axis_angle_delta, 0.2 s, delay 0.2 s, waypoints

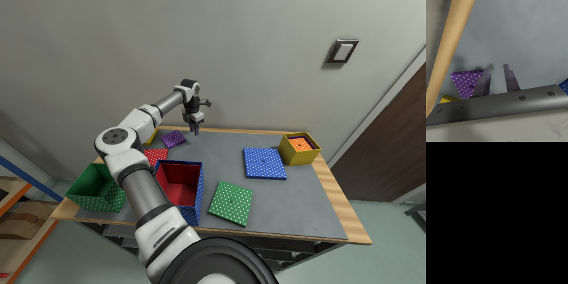R 837 147 96, -1 0 -100, -68 -74 1, 28. Base. Camera 252 6 588, 72 6 -69, 8 -100 0

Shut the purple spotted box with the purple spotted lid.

position: 1.0 9.6 -2.0; rotation: 0.03 0.02 -1.00 7.3
base: 0.0 0.0 0.0
